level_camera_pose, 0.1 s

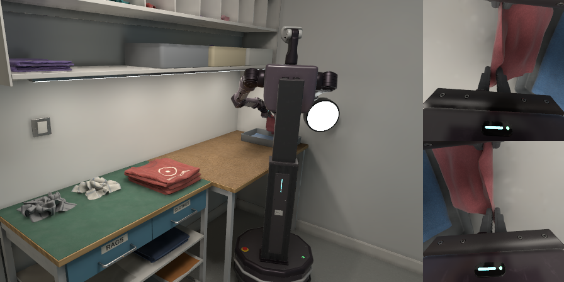R 607 511 2548, 51 50 69, 30 -86 40, 4. L 515 509 2616, 52 50 70, -30 87 -40, 12. Base. Camera 1517, 1 28 96, 100 -3 0
R652628887551550569530414540004 L629627904552550570470587460012 B500500500

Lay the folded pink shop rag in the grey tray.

R653631888551550569530414540002 L630630905551550570470587460008
